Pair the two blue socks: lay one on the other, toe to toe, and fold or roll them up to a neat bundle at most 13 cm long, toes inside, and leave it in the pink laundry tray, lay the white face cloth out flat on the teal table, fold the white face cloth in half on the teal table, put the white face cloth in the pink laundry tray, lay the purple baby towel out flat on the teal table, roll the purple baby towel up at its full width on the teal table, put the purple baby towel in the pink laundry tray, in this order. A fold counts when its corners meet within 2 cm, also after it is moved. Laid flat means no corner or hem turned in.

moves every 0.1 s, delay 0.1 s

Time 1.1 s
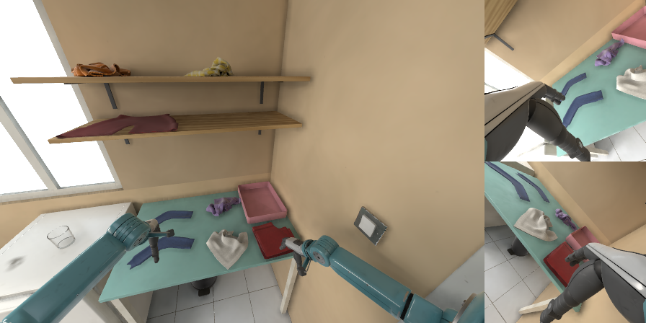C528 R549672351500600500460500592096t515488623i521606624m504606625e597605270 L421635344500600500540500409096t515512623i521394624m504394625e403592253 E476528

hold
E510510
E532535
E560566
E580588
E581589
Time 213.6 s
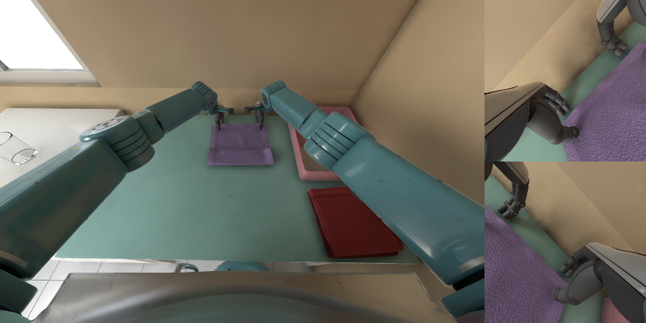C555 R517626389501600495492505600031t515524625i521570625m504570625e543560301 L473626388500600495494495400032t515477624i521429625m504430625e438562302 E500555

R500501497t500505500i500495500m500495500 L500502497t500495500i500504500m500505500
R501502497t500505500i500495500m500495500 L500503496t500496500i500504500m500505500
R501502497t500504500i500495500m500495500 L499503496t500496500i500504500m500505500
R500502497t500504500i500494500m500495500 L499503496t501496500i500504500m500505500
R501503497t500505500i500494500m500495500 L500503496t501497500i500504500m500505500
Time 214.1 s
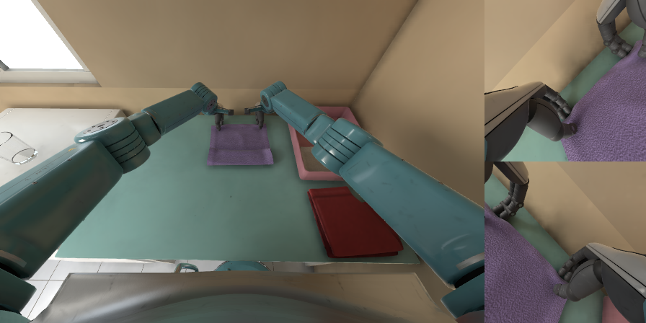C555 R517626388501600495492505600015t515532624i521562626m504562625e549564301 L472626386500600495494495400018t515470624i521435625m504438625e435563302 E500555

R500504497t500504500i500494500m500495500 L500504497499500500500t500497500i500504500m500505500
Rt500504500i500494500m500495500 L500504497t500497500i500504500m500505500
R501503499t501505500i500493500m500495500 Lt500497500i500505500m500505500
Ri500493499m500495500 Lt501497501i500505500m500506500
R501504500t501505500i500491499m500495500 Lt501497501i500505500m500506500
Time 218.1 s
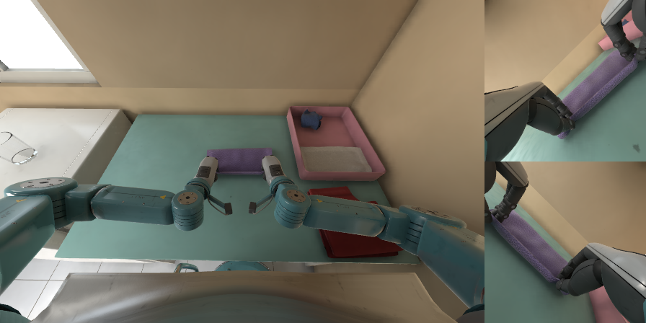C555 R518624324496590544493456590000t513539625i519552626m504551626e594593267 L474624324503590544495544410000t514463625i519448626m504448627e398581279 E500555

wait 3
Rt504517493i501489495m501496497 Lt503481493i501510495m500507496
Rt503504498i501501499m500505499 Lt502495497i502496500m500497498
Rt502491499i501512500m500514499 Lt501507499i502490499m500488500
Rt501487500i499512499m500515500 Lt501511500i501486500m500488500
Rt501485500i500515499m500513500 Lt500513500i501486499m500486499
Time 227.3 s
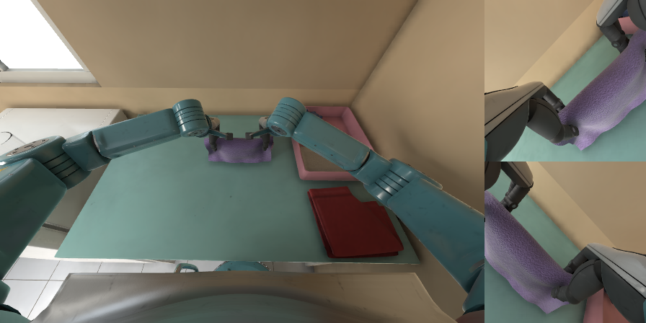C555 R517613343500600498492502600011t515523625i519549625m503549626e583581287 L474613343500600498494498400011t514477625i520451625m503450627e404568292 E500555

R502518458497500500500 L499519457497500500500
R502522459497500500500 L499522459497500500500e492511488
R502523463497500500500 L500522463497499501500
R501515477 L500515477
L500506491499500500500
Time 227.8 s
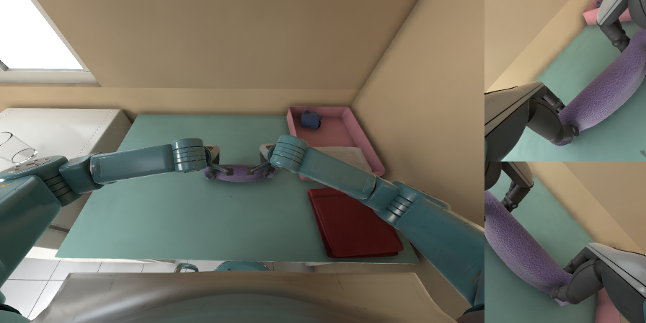C555 R517623325500600494492506599011t515523625i519548625m503549626e587588278 L474623324499600494495494400011t514477625i520451625m503450626e401574287 E500555

R501502499
L499501500499500500500
hold
hold
R502500501501502499500 L499500500501501500500t502480496m501507497
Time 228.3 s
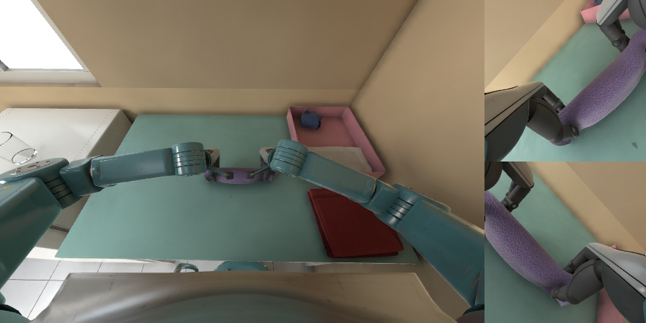C555 R517623324500600494492506599011t515523625i519548625m503549626e587588278 L474623324499600493494493400011t514477625i520451625m503450626e400574286 E500555

R502499501502504499500t500510498i502503501m501507501 L499499500502503500500t501491499i501497501m500494500
R501499501502504500500t500490501i503529504m500530503 L499499500503504499500t501510501i502471504m500471502
R501499501503504500500t500476500i501543502m500540501 L499499501503504499500t501524499i501455501m501461500
R501499501503504500500t500473498i500543498m501539497 L499499501503504500500t501527499i500456498m501461498
R500499500502504500500t500481498i499527497m501523497 L500498500503504500500i500474496m501477497
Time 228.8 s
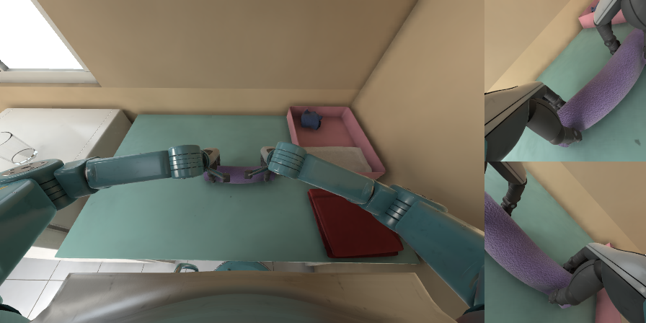C555 R518623325501600498499502600066t515504626i521584629m503586627e586589278 L473623324500600498488498401066t515496625i521415629m504414627e398573285 E500555

R500499500t500493498i500515496m501511498 Lt500508499i500487497
Ri500504498 Lt499501499i500494497
R500500500501500500500 Li500499499
hold
hold
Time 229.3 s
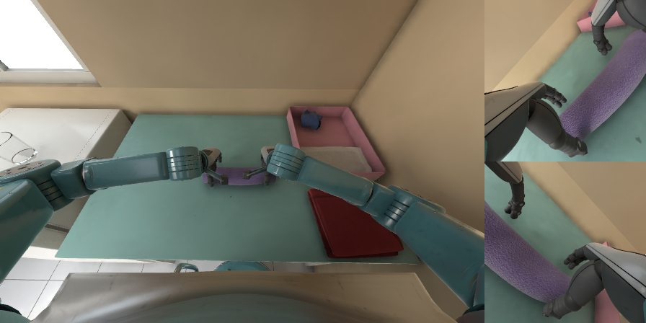C555 R518622325501600500501500600084t515497624i521597625m504596625e586590277 L473622324500600500486500401084t515503624i521403625m504404625e398573285 E500555

hold
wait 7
R500500494 L501500495
R500500490 L500500490
R500500492 L500500491
hold
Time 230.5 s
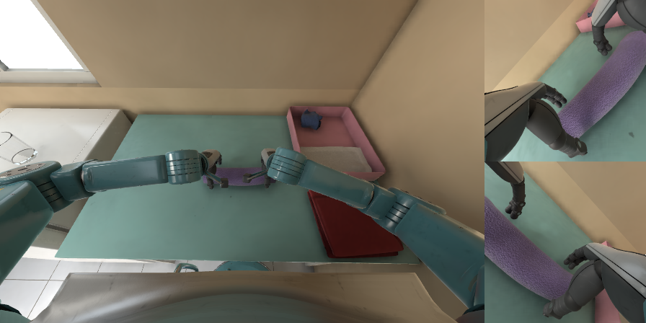C555 R518622322501600500501500600084t515497624i521597625m504596625e586590276 L473622322500600500486500401084t515503624i521404626m504404625e397574284 E500555

hold
hold
Rt500507501i500494501m500495500 Lt500493501i500504500m500505500
hold
Ri500495500 Li500504500m500505500
Rt500504500i500497500m500495500 Lt500496500i500504500m500505500
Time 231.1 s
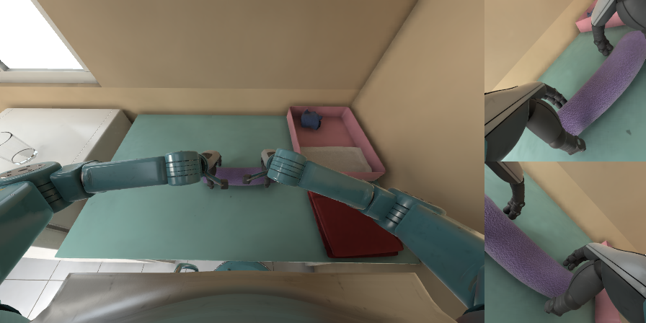C555 R518622322501600500501500600073t516503625i521591626m504592625e586590276 L474622322500600500486500401074t515497625i521408626m504408625e397574284 E500555

Ri500497500m500495500 Li500504500m500505500
Rt500503500i500496500m500495500 Lt500497500i500504500m500505500
Rt500503500m500495500 Lt500497500i500504500m500505500
Rt500503500i500497500m500495500 Lt500497500i500504500m500505500
Rt500503500i500496500m500495500 Lt500497500i500504500m500505500
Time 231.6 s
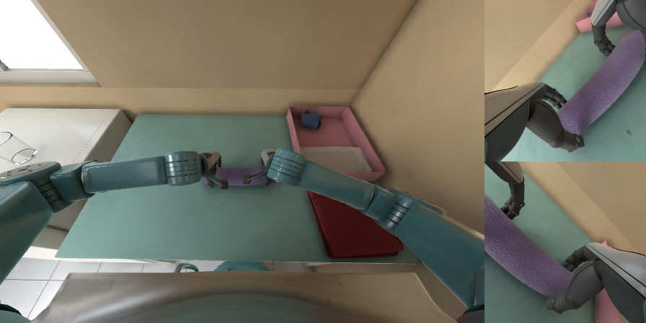C555 R518622322501600500501500600063t516507625i521586626m504585626e586590276 L474622322500600500486500401063t515493625i521414626m504416625e397574284 E500555

Rt500503500m500495500 Lt500497500i500504500m500505500
Rt500503500i500496500m500495500 Lt500497500i500504500m500505500
Rt500503500i500496500m500495500 Lt500497500i500504500m500505500
Rt500504500i500496500m500495500 Lt500497500i500505500m500505500
Ri500495500m500494500 Lt500496500i500505500m500505500
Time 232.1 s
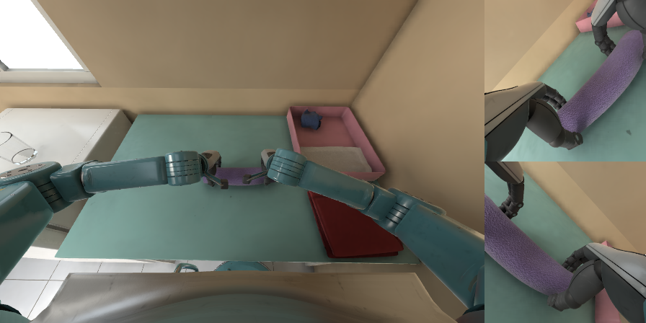C555 R518622322501600500501500600052t516511625i521580626m504577626e586590276 L474622322500600500486500401052t515489625i521420626m504423626e397574284 E500555

Rt499504500i500495500m500495500 Lt500496500i500505500m500505500
Rt499504500i500495500m500494500 Lt500496500i500505500m500505500
Rt500504500i500494500m500494500 Lt500496500i500505500m500505500
Rt500505500i500494500m500494500 Lt500495500i500506500m500505500
Rt500505500i500494500m500494500 Lt500495500i500506500m500506500
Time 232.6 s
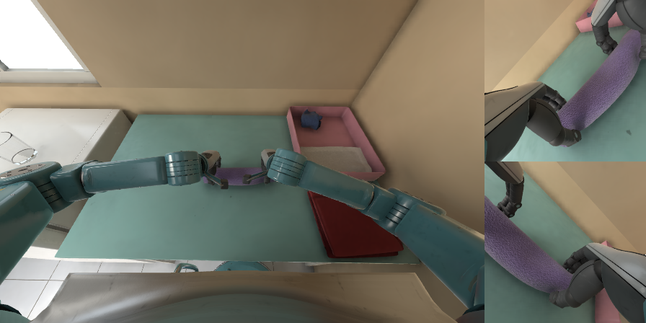C555 R518622322501600500501500600038t515517625i521572626m504568626e586590276 L474622322500600500486500401039t515483625i521428626m504431626e397574284 E500555

Rt500505500i500494500m500494500 Lt500494500i500506500m500506500
Rt500506500i500494500m500494500 Lt500495500i500506500m500506500
Rt500506500i500493500m500494500 Lt500494500i500506500m500506500
Rt500506499i500493499m500494499 Lt500494500i500506500m500506500
Rt500507499i500493499m500493499 Lt500493499i500506499m500506499
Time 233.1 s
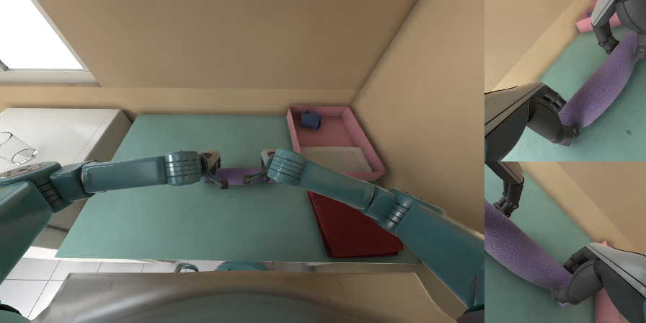C555 R518622322501600500501500600023t515524625i521563626m504561626e586590276 L474622322500600500486500401024t515476625i521436626m504438626e397574284 E500555

Ri500493499m500493499 Lt500493499i500507499m500507499
Rt500505500i500495500 Lt500493499m500507499
Rt500501500i500495500m500493499 Lt500498500i500505500m500507499
Ri500494500m500493499 Li500505500m500507499
Ri500493500m500492499 Li500506500m500502499
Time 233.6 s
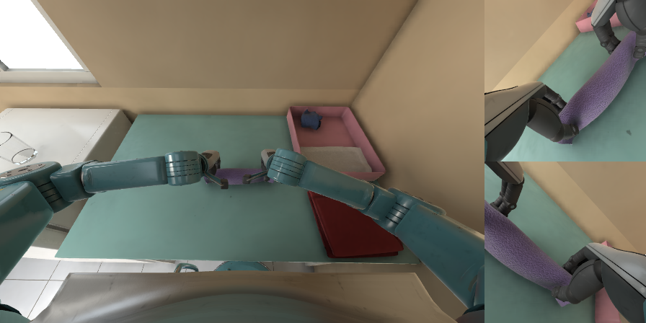C555 R518622322501600500501500600018t515523625i521558626m504555627e586590276 L474622322500600500486500401018t515476625i521441626m504443627e397574284 E500555

Ri500492499m500492498 Li500507499
Ri500491498m500492498 Li500508499
Rt500509499i500495498m500496498 Li500508499
Rt501514498i499493498m501495498 Lt500493499i500504499m500503499
Rt501518497i499491497m501494497 Lt500488498i499506498m500505498
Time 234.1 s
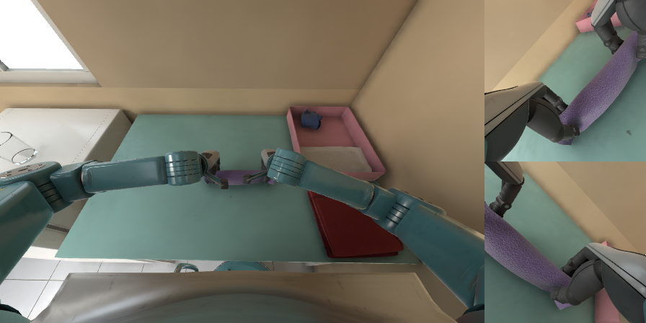C555 R518622322500600500501500600016t515522625i522553626m504552627e586590276 L474622322500600500486500401017t515477625i521446627m504443627e397574284 E500555

Rt501518496i499490496m501493496 Lt501483496i499508496m500507497
Rt501518496i499489496 Lt501481496i499508496m500507497
Rm501492496
hold
hold
R501480508 L500480508t501481496i500508497
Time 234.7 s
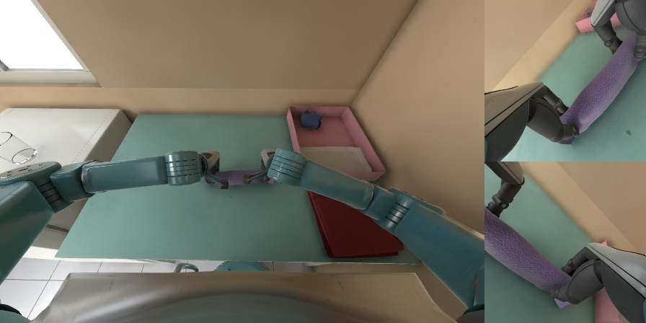C555 R518622322500600500501500600014t515523625i522552626m505552627e586590276 L474622322500600500486500401014t515476625i521449626m504445626e397574284 E500555

R500461517e495483521 L499461517e500479513
R500457527503501500500t501518496e493479524 L499457527504501500500e500475514
R500463534506502500500e493481520 L500463535507502500500m500506498
R499468539509503501500 L500468540508502500500
R499471542509503501500 L500470542509502500500t501481496
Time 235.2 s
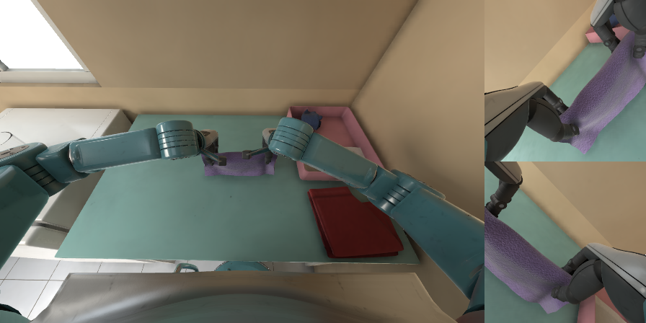C555 R518603337500600507504493600014t515523625i522552626m505552627e582581287 L474603337500600508484507402013t515476625i522449626m503445626e398564291 E500555

R499472543509503501500 L500472543510503500500i498509497m501507497
R499472542510503501500 L500473543510502500500t501480496
R499473542510503501500 L500473543509502500500
R499475539509503500500e491483513 L501474540509502500500e507486509
R500484525506502500500 L500484525506501500500
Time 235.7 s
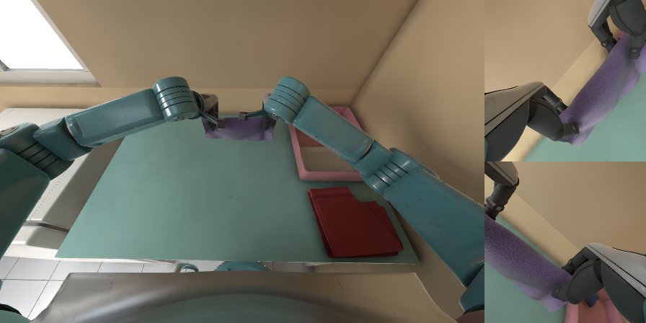C555 R517589359500598522509478597013t514524625i522552626m505552627e576573294 L474589358500598522480521404013t516474626i521447626m504445627e402557295 E500555

L500495508503501500500
R500499500
L500500499
R500500500501500500500
hold
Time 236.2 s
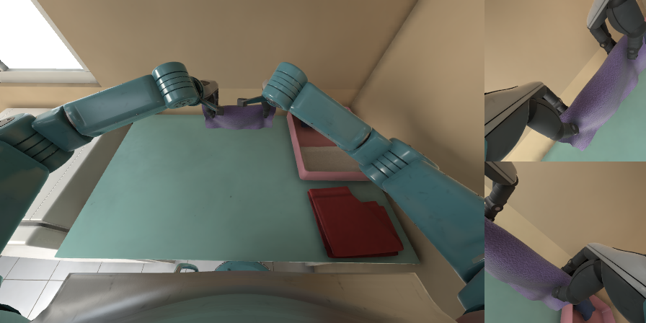C555 R517586363500597525510475596013t514524625i522552626m505552627e576572295 L474586363500597526479525405013t516474626i520447626m504445627e402556296 E500555

hold
hold
hold
hold
hold
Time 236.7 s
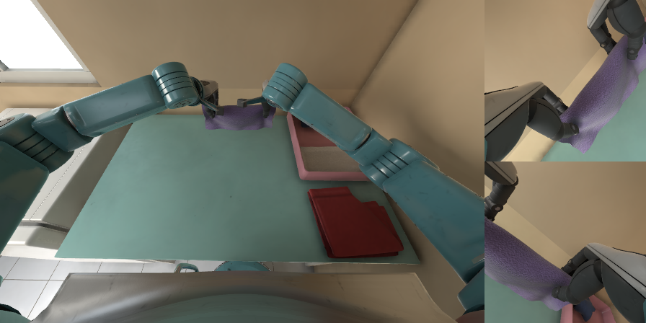C555 R517586363500597526510475596013t514524625i522552626m505552627e576572295 L474586363500597526479525405013t516474626i520447626m504445627e402556295 E500555

hold
hold
hold
hold
hold
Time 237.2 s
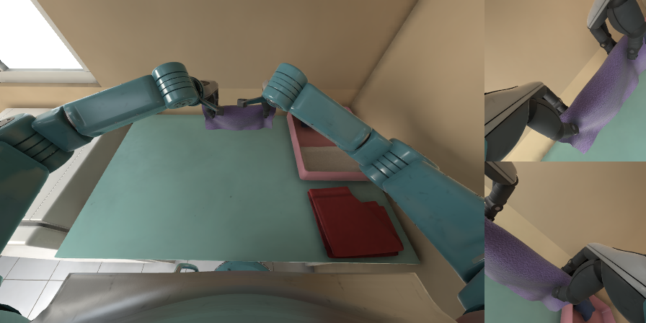C555 R517586363500597526510475596013t514524625i522552626m505552627e576572295 L474586363500597526479525405013t516474626i520447626m504445627e402556296 E500555

hold
hold
hold
hold
hold
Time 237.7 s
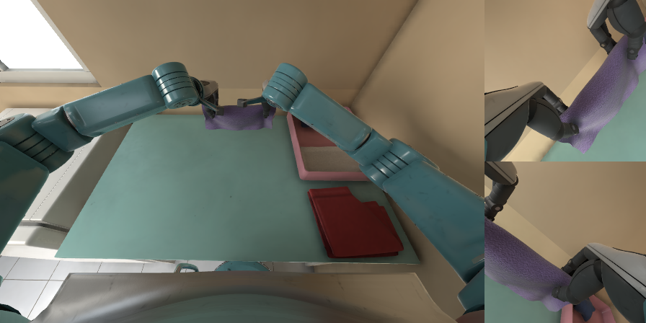C555 R517586363500597526510475596013t514524625i522552626m505552627e576572295 L474586363500597526479525405013t516474626i520447626m504445627e402556296 E500555

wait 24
B500500497
B499501487
B497502472
B495502457
B494503445
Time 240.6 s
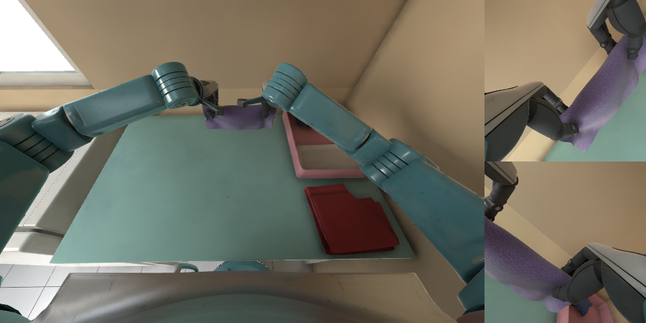C555 R517586363500597526510475596013t514524625i522552626m505552627e578572293 L474586363500597526479525405013t516474626i520447626m504445627e404556297 E500555

B494504437
B494504433
B494504435
B494504442
B495503452
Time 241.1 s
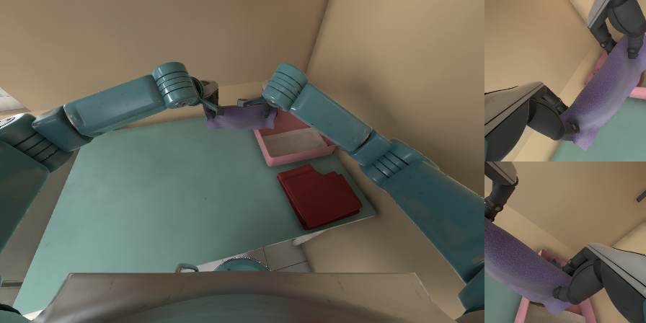C555 R517586363500597526510474596013t513524625i522552626m505553627e578572293 L474586363500597526479525405013t518474626i520447626m504445627e404556297 E500555

B497502466
B498501482
hold
hold
hold
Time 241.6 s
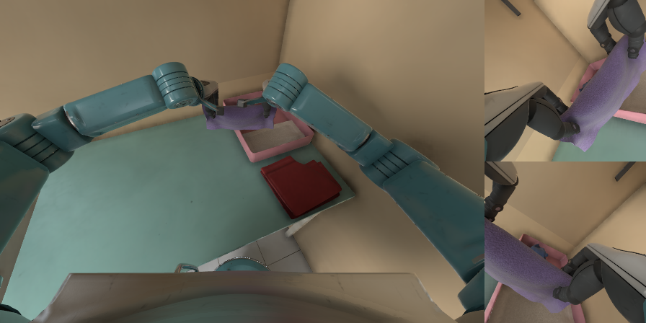C555 R517586363500597526510474596013t512524625i522552626m505553627e576572295 L474586363500597526479525405012t518474626i520447626m504445627e403556296 E500555

hold
hold
hold
hold
R508501519502497500500 L510501512502497499500
R516502538503494499500 L519502523504493499500
